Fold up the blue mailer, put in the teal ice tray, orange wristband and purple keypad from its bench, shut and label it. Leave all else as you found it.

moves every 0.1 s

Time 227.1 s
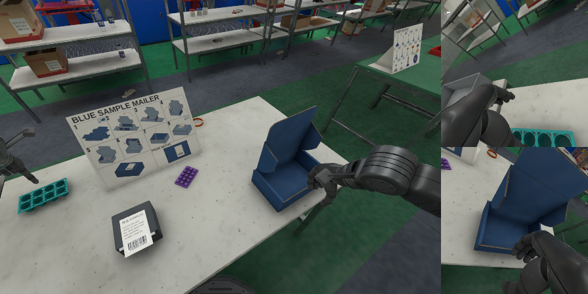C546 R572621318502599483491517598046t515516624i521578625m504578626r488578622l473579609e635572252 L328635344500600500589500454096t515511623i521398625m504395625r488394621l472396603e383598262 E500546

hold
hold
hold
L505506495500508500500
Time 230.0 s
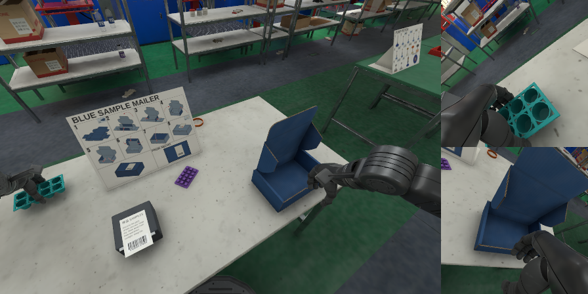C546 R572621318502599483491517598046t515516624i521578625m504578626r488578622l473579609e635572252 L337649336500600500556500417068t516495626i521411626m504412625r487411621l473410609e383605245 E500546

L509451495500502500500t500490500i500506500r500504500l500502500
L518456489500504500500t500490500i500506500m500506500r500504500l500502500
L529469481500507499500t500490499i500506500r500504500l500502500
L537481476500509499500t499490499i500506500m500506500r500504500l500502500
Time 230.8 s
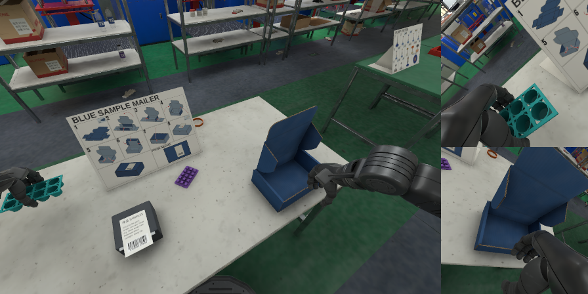C546 R572621318502599483491517598046t515516624i521578625m504578626r488578622l473579609e635572252 L361627321499600501538501407058t515491625i521417625m504418625r487416622l473419609e383606225 E500546

L543494473499510499500t500485499i500508500m500509499r501504500l500504500
L543493473499510499500
L543493473499511500500
L540494474499510500500r500504499
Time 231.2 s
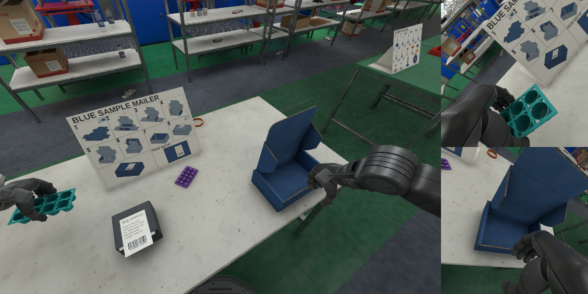C546 R572621318502599483491517598046t515516624i521578625m504578626r488578622l473579609e635572252 L376625310500600500526501403055t516490625i521419626m504420625r488418622l473422609e388608215 E500546

L525497484500506499500
L510499495
L501500501
Lt499483498i500508499m501509499r500503500l500503500
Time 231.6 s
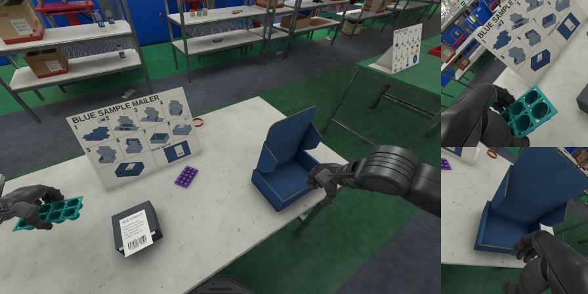C546 R572621318502599483491517598046t515516624i521578625m504578626r488578622l473579609e635572252 L385624305500600501518501402053t516489625i521420626m504421625r488420621l473422609e390609211 E500546

L499500501499501500500
hold
R501500501 L500500501500500500500t499486498i500506499r500503500l500501500
Lt499489499i500505500m500507499
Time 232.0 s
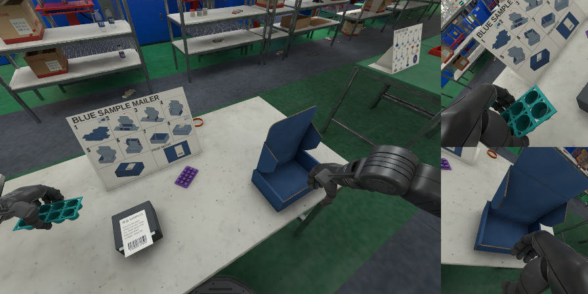C546 R572621318502599483491517598046t515516624i521578625m504578626r488578622l473579609e635572252 L385624305500600500518500402051t515488625i521421625m504422626r488420621l473425609e390609211 E500546

R501500501 Lt499492499i500503500m500506499r500502500
L500499501t499494500i500501500m500505499r500501500
Lt499496500
Lt499497500i501500500m500504499
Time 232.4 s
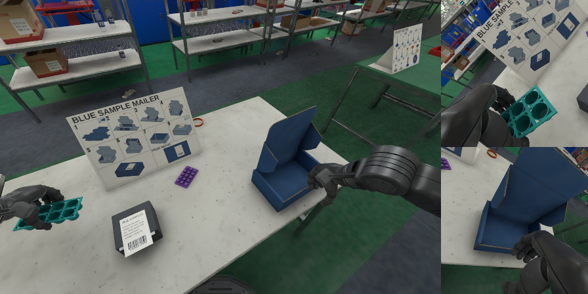C546 R572621318502599483491517598046t515516624i521578625m504578626r488578622l473579609e635572252 L385624305500600500518500402053t515490625i521421625m504422626r488420622l473426609e390609211 E500546

Lt499495500 B500498501
Lt500490500i500502500m500505499r500502500 B499492502
Lt500485499i499505500m500506499 B498484505
Lt501483498i499506499m500507498 B497476508
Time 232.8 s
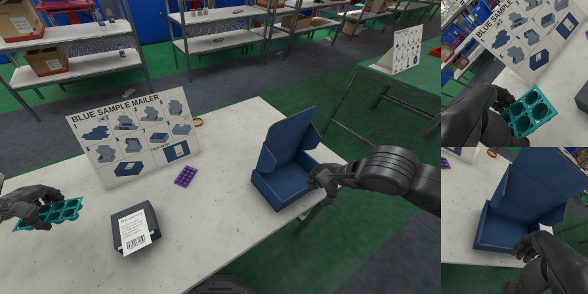C546 R573621318502599483491517598046t515516624i521578625m504578626r488578622l473579609e637572251 L386624305501600500518500402054t515490625i521421626m504422626r487420622l473426609e391609211 E500546

Lr500503499 B497467511
Lt500486499i500505499 B496459513
Lt499489500i500504500m500507499 B495453515
Lt499492500i500503500m500506499 B495447517
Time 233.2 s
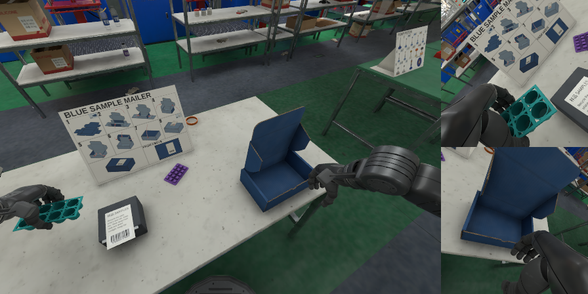C546 R573621318502599483491517598046t515516624i521578625m504578626r488578622l473579609e636571251 L386624305500600500518500402052t516489624i521421625m504422625r487421621l473426609e390609211 E500546

Lt499493500i500502500 B495442519
Li500501500m501505499 B494439520
B493436521
Lt499490499i500503500 B494433522
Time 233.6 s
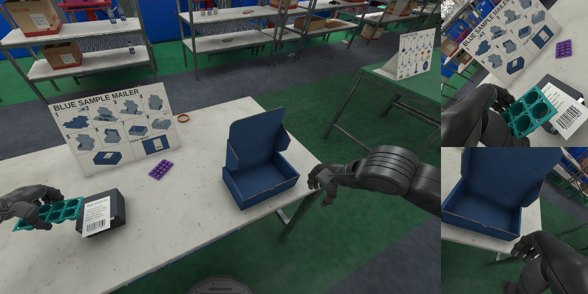C546 R573621318502599483491517598046t515516624i521578625m504578626r488578622l473579609e635572252 L385624305500600500518500402053t516490625i521421626m504422625r487421621l473426609e390609211 E500546

Lt499487499i500504500m500506499 B494432522
Lt499486499 B494432522
R502500502 Lt499488499 B494435521
Lt498489500 B494437521
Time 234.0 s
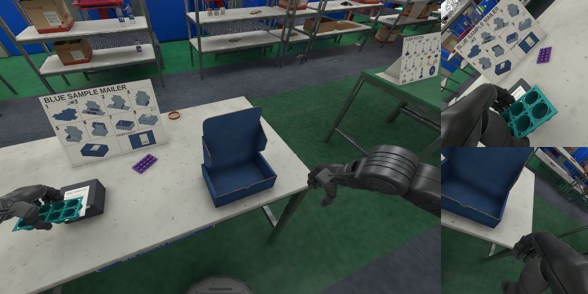C546 R572621318502599483491517598046t515516624i521578625m504578626r488578622l473579609e634572252 L385624305500600500518500402053t516490625i521421626m504422625r487421621l473426609e389609211 E500546

Lt499491500i500502500 B494441519
Lt499492500 B494446518
B495451516
Lt499489499i500503499 B496457514
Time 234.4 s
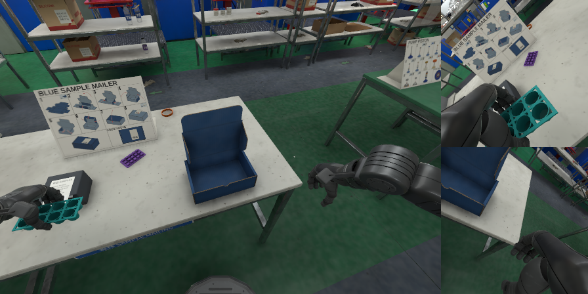C546 R572621318502599483491517598046t515516624i521578625m504578626r488578622l473579609e634572252 L385623305500600500518500402053t515490625i521421626m504422625r487421621l473426609e389609211 E500546

Lt499488499 B497464511
Lt500487499 B497473509
B498481506
Lt499489499 B499489504
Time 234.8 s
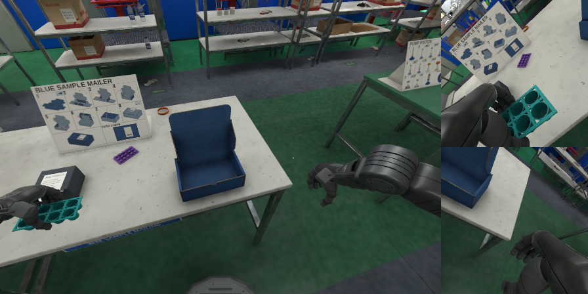C546 R572621318502599483491517598046t515516624i521578625m504578626r488578622l473579609e634572252 L384623305500600500518500402053t515490625i521421625m504422625r487421621l473426609e388609211 E500546

hold
Lt499491499
Li500502500
Lt499492500
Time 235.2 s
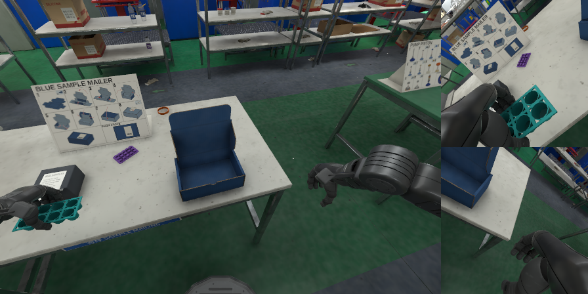C546 R572621318502599483491517598046t515516624i521578625m504578626r488578622l473579609e635572252 L385624305500600500518500402053t515490624i521421625m504422625r487421621l473426609e390609211 E500546

hold
Lt499492500m500505499r501502500
Lt499490500
Lt499487499i500503500m500506499
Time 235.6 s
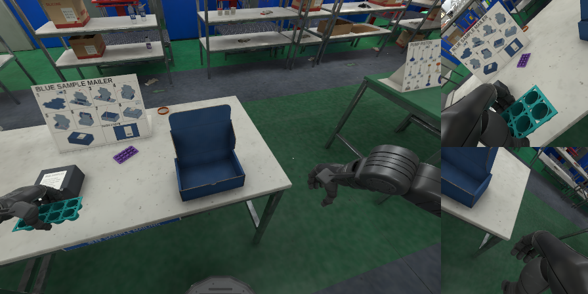C546 R573621318502599483491517598046t515516624i521578625m504578626r488578622l473579609e635572252 L385624305500600500518500402053t515490624i521421625m503422625r488421621l473426609e390609211 E500546

Lt500486499i500504500
Lm501507498
L503499502t499488499
L520500506t499490500i500503500
L540501512t499491500i500502500m500506499
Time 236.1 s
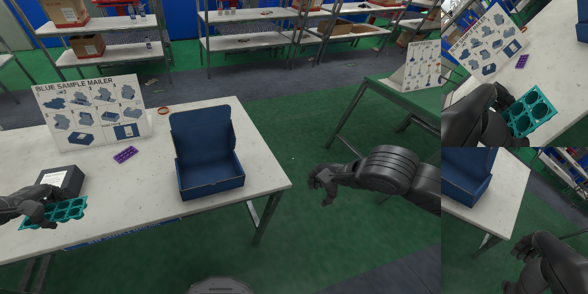C546 R573621318502599483491517598046t515516624i521578625m504578626r488578622l473579609e635572252 L391624306500600500518500402053t515490625i521422626m504423625r488421621l473426609e390609212 E500546

L551501518t499492500r500502500
L552500520500499500500t500490499
L551500521t500488499
L552501522i500503499
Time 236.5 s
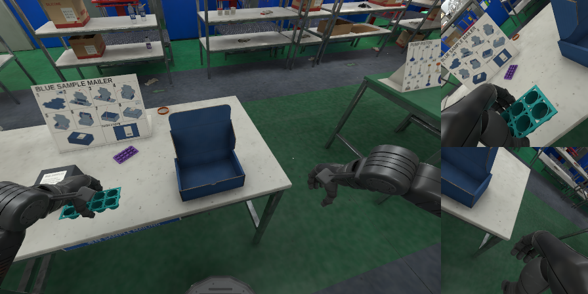C546 R572621318502599483491517598046t515516624i521578625m504578626r488578622l473579609e635572252 L412625314500600500519500402053t516490624i521421626m504422625r488421621l473426609e389612224 E500546

L552501520t499490500
L553501517t499491500i500502500e521518545
L554501514500499499500
L555501512t499489499i500503500
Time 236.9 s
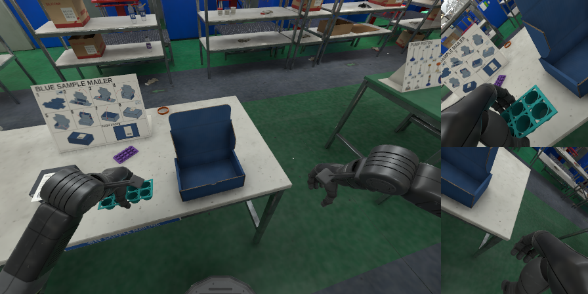C546 R572621318502599483491517598046t515516624i521578625m504578626r488578622l473579609e635572252 L432625320500600500520500402053t516490625i521421626m504422625r488421621l473426609e397619243 E500546

L554501510t499487499i500504500
L553501509
L554502508t499488499m500507498
L553502508t499490499i500503499
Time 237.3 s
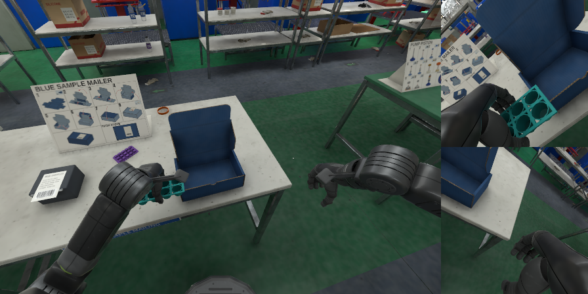C546 R572621318502599483491517598046t515516624i521578625m504578626r488578622l473579609e635572251 L454626324500600500520500402053t515490625i521421626m504422625r488421622l473426609e412625258 E500546

L553501510500499500500t499491500i500502500m500506499
L553501512t499492500i500501500
L553501513
L552501513t500490500i500502500m501506499
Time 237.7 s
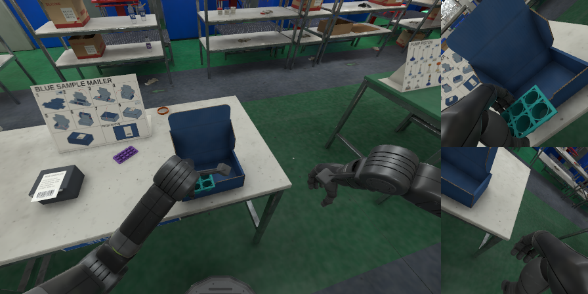C546 R572621318502599483491517598046t515516624i521578625m504578626r488578622l473579609e634572251 L480627329500600500521500402053t515490625i521421626m503422625r488421622l473426609e431626269 E500546

L550502517500500499500t500488499i500503499e539494521
L543505523t500486499i500504500
L524510533t499486499
L503516542t499488499i500504500m500507498
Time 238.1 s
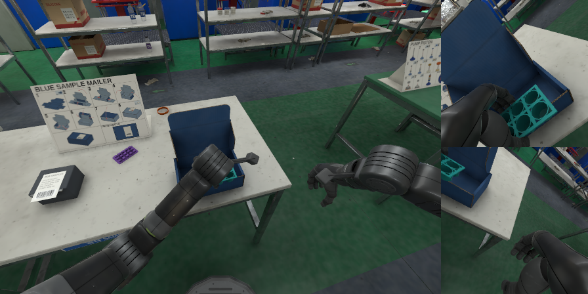C546 R572621318502599483491517598046t515516624i521578625m504578626r488578622l473579609e634572252 L495630341500600500521500402053t516489625i521421626m504422626r488421622l473426609e444623277 E500546

L490522541t499490499
L488525535t499492499i500502499m500506498
L490528525t499493500m500505499
L493530517i500501500
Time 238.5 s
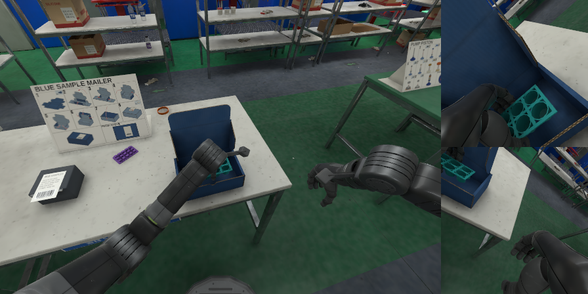C546 R572621318502599483491517598046t515516624i521578625m504578626r488578622l473579609e634572251 L492641354500600500521500402053t516490624i521421625m504423625r488421622l473426609e444622279 E500546

L495532509t499491500e494503495
L496532504t499488499i500503500m500506499
L497528502t499485499i500505500
L497521501500499500500t499488499i500504500m500506499
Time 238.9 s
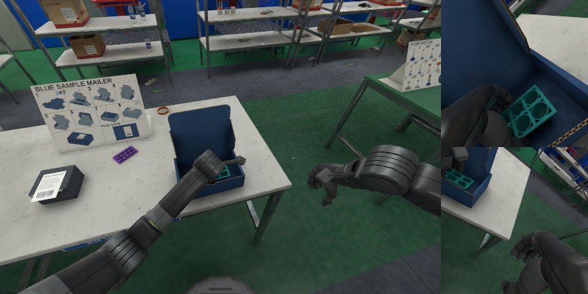C546 R572621318502599483491517598046t515516624i521578625m504578626r488578622l473579609e634572251 L491654357500600500521500402053t516490624i521421626m504422625r488421622l473426609e442623277 E500546

L498512503t500496500i500501500m500502500r500501500
L498502504t500501500i500499500m500499500r500499500
L499486503t500502500i500498500l500498500
L499472499t500502500i500498500m500498500r500498500l500497500
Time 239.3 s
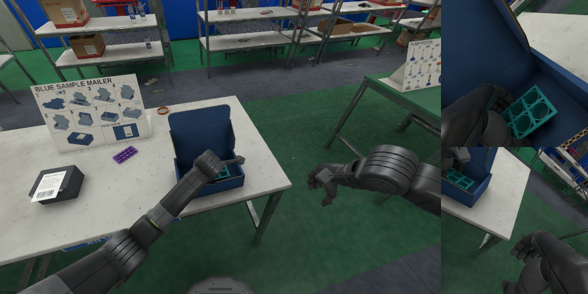C546 R572621318502599483491517598046t515516624i521578625m504578626r488578622l473579609e634572251 L490652358500600500522500402057t516492624i521420626m503421626r488420622l473425609e442623277 E500546

L500463496t500502500i500497500m500498500r500497500l500496500
L501462493t500505500i500494500m500494500r500494500l500494500
L504462484t499511500i500489500m500487500r500488500l500484499
L506464475t499514500i500485500m501484500r500485500l500480496e503498503
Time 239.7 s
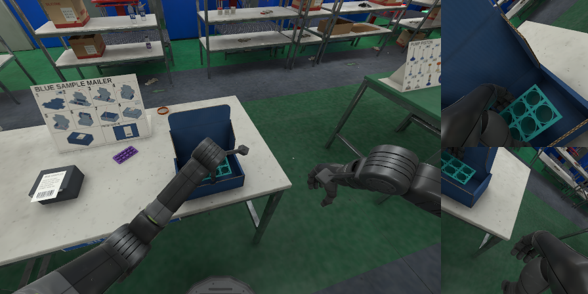C546 R572621318502599483491517598046t515516624i521578625m504578626r488578622l473579609e634572251 L492637353500600500522500402076t515501625i522410626m503410626r488410622l472411609e443622280 E500546

L504476480t499509500r500488500l500486496
L501490492t500502499l500494497
Lt500498500
L499500500t500498500m500499500
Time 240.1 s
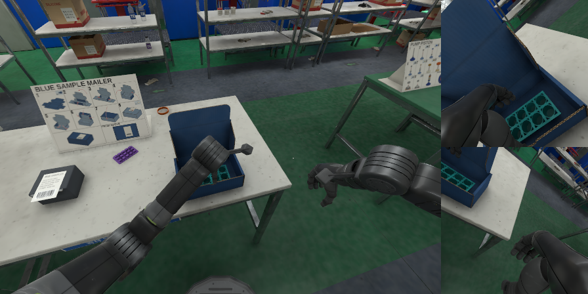C546 R572621318502599483491517598046t515516624i521578625m504578626r488578622l473579609e634572251 L493633349500600500522500402089t515506624i522401626m504402626r488401622l473404606e444621281 E500546

L499499498
L502492487
L506483475
L509478468
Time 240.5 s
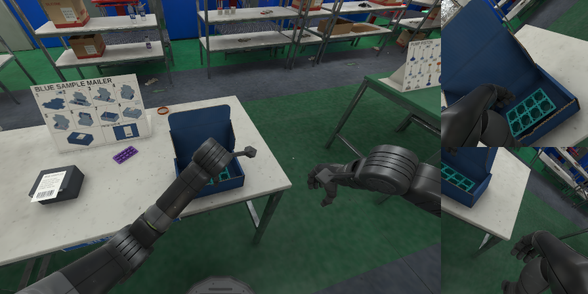C546 R572621318502599483491517598046t515516624i521578625m504578626r488578622l473579609e634572251 L495628342500600500522500402088t515505625i522401626m504402626r488401622l473404607e445622279 E500546

L506478467l499497499
L485485472500501500500t500496501i499501500
L460494479499502500500t500499500i499500500e476511482
L445499483498503500500t500497501i500501500e470513475
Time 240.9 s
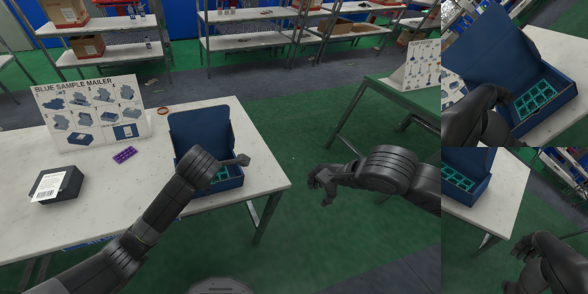C546 R572621318502599483491517598046t515516624i521578625m504578626r488578622l473579609e634572252 L485623332500600500520500402086t515503625i521402626m504402626r488401622l472402606e441624275 E500546

L442499483498503500500t500493501i500503501m500502500e468511473
L444498484499502500500t500488501i500506501m500503500e463506476
L445499485499502500500t500488501m500503500
L445499487498503500500t500508499i500497499m500499500
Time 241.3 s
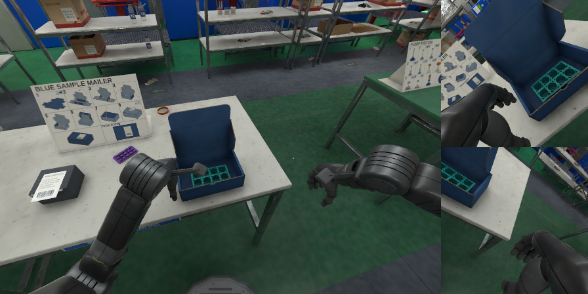C546 R572621318502599483491517598046t515516624i521578625m504578626r488578622l473579609e635572252 L462623325501600498516498401071t515492626i521407627m504404626r488401622l472402605e426628264 E500546

L443499488498503501500t500512498
L442499490499502500500
L442499491499502500500
L443499489499503500500
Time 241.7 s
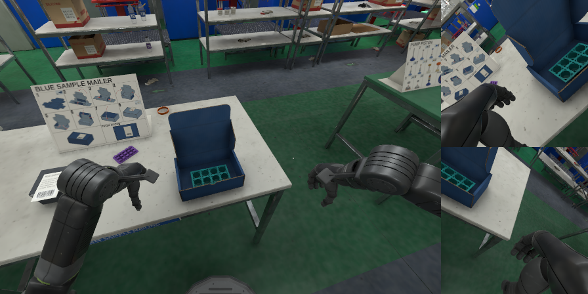C546 R572621318502599483491517598046t515516624i521578625m504578626r488578622l473579609e635572251 L439622321501600496512496401087t515504624i521402626m504402626r488401622l472402605e410626252 E500546

L444499486499503500500
L446499481499502500500
L447498477499502501500
L448498476499502501500
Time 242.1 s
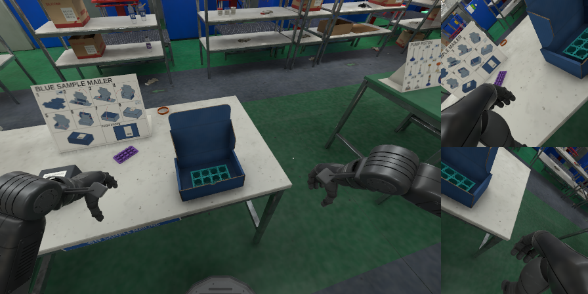C546 R572621318502599483491517598046t515516624i521578625m504578626r488578622l473579609e635572252 L416622312500600495508495400087t515504624i521402626m504402626r488401622l472402605e398621235 E500546

L447499477498502500500
L446499480498502500500e494492469
L445499483499502500500
L446499484499502500500
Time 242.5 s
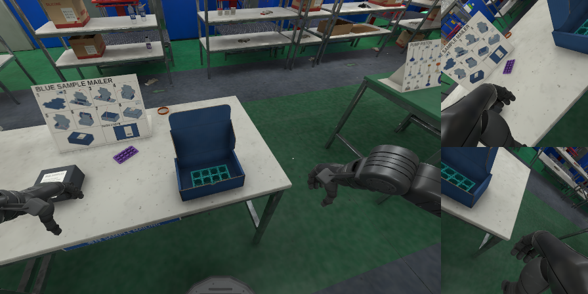C546 R572621318502599483491517598046t515516624i521578625m504578626r488578622l473579609e635572252 L397622305501600494505493400087t515504624i521402626m504402626r488401622l472402605e395617221 E500546

L445499484498503501500
L445499484
L447499485499502500500
L466499490
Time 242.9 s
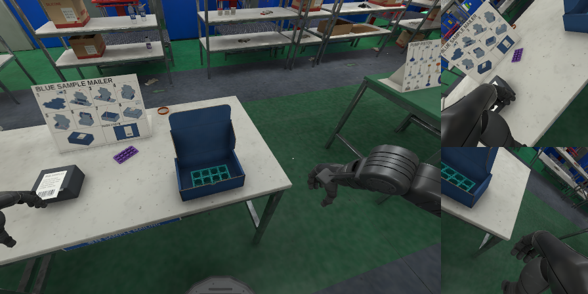C546 R573621318502599483491517598046t515516624i521578625m504578626r488578622l473579609e635572252 L372621297501600492501492400087t515505624i521402626m504402626r488401622l472402605e392612216 E500546

L487499497
L499500501
L501500502499500501500
hold
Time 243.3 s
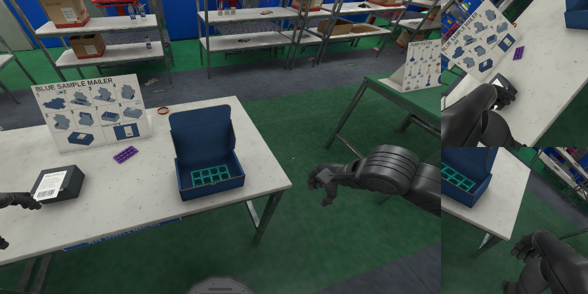C546 R573621318502599483491517598046t515516624i521578625m504578626r488578622l473579609e635572252 L370621296500600491501491400087t515505624i521402626m504402626r488401622l472402605e391612216 E500546

L501499501 B503501495
B508503484
B514505471
B520506459
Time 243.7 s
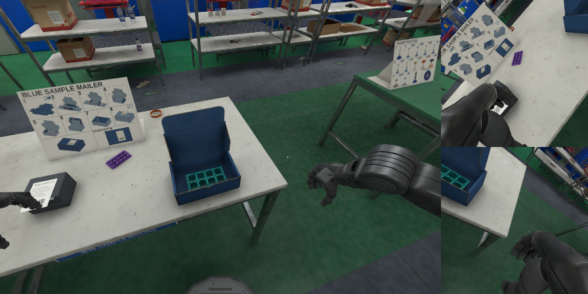C546 R572621319502599483491517598046t515516624i521578625m504578626r488578622l473579609e635572253 L370621297500600491501491400087t515505624i521402626m504402626r488401622l472402605e390612217 E500546

L499501503 B526507448
B530509439
B534510432
B536510427
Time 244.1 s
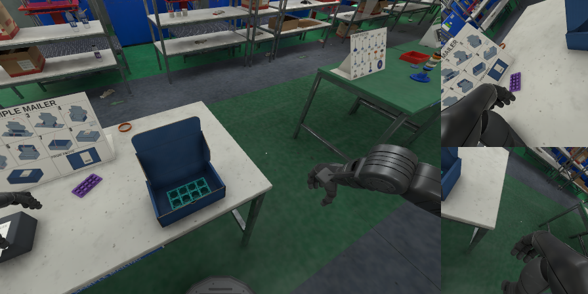C546 R573621318502599483491517598046t515516624i521578625m504578626r488578622l473579609e635572254 L371622297500600491501491400087t515505624i521402626m504402626r488401622l472402605e392612211 E500546

B539510422
B539511420
B539511422
B538511424
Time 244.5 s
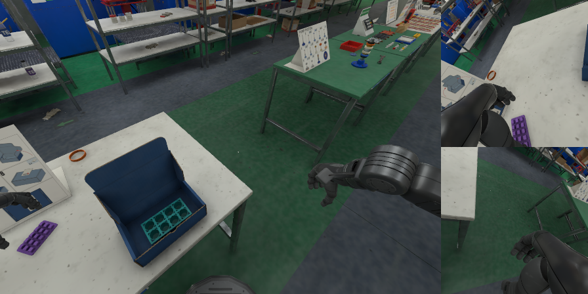C546 R573621318502599483491517598046t515516624i521578625m504578626r488578622l473579609e635572254 L371622296500600491501491400087t515505624i521402626m504402626r488401622l472402605e392612211 E500546

B535510428
B531509435
B527508444
B522506455
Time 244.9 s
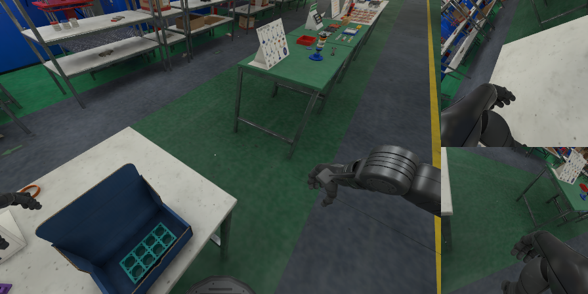C546 R573621318502599483491517598046t515516624i521578625m504578626r488578622l473579609e636571252 L371622296500600491501491400087t515505624i521402626m504402626r488401622l472402605e392611212 E500546

B517505465
B511504478
B505502491
hold
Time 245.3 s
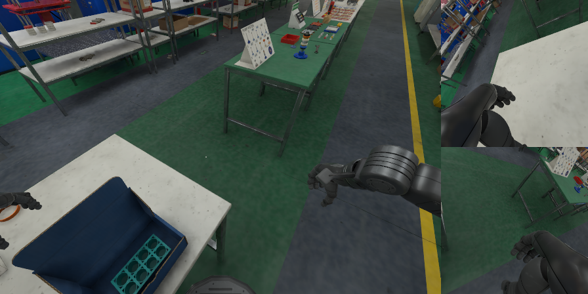C546 R573621318502599483491517598046t515516624i521578625m504578626r488578622l473579609e635572251 L371622296500600491501491400087t515505624i521402626m504402626r488401622l472402605e391611215 E500546

hold
hold
hold
hold
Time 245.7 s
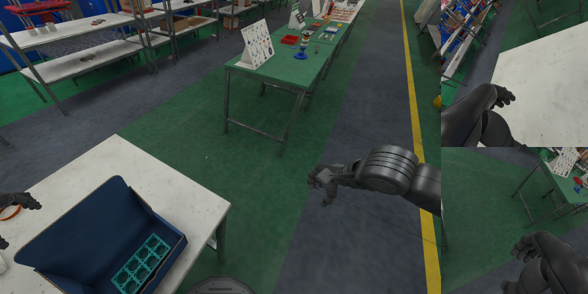C546 R572621318502599483491517598046t515516624i521578625m504578626r488578622l473579609e635572252 L370621296500600491501491400087t515505624i521402626m504402626r488401622l472402605e391612216 E500546

hold
R500505501e499508500 L500505501e498502498
R500513501e499519500 L500513501e497508496
R500521500e499527500 L501520501e496514495
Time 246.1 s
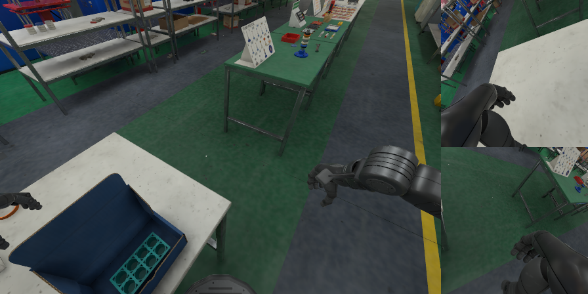C547 R572622317502599483491517598046t515516624i521578625m504578626r488578622l473579609e635572251 L370622296500600491501491400087t515505624i521402626m504402626r488401622l472402605e390610214 E500546

R500521501e499529500 L501520501e496517496
R500517501e499525500 L500517501e497514497
R501509501e499516499 L500509501e498507497
L500501501e498500498
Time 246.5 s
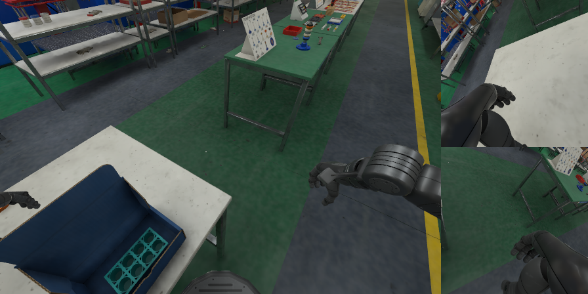C547 R573621316502599483491517598046t515516624i521578625m504578626r488578622l473579609e635575249 L371621294500600491501491400087t515505624i521402626m504402626r488401622l472402605e389608211 E500546

R500500501
hold
hold
hold
E512498
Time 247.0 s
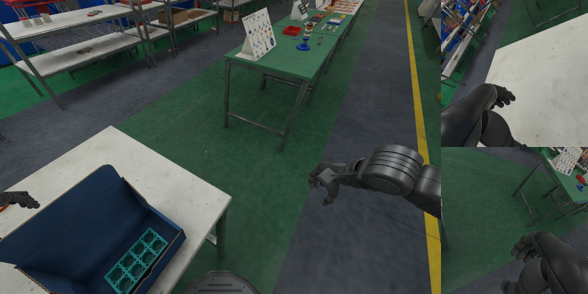C547 R572621316502599483491517598046t515516624i521578625m504578626r488578622l473579609e634575249 L371621294500600491501491400087t515505624i521402626m504402626r488401622l472402605e389608211 E500546

E537492
E571485
E603477
E624473
